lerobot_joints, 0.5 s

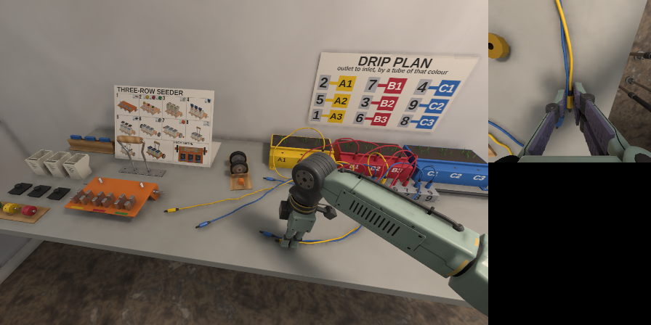R joints 77 93 -85 129 98 -88 -42, 590 -58 21, 0 7 -100, -100 -9 -1, 13. Torso joints 607. Base. Head 9 38. Camera 240 14 550, 78 12 -62, 16 -99 0
{"j1.pos": 76.5, "j2.pos": 93.4, "j3.pos": -84.8, "j4.pos": 129.0, "j5.pos": 98.5, "j6.pos": -88.4, "j7.pos": -42.3, "grip.pos": 11, "t1.pos": 607.5, "forward.pos": 0.0, "left.pos": 0.0, "turn_left.pos": 0.0, "pan.pos": 9.1, "tilt.pos": 38.1}

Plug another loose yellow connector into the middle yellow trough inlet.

{"j1.pos": 76.3, "j2.pos": 93.3, "j3.pos": -85.4, "j4.pos": 128.9, "j5.pos": 98.1, "j6.pos": -88.3, "j7.pos": -41.9, "grip.pos": 0, "t1.pos": 606.7, "forward.pos": -0.1, "left.pos": 0.0, "turn_left.pos": 0.0, "pan.pos": 9.1, "tilt.pos": 38.1}
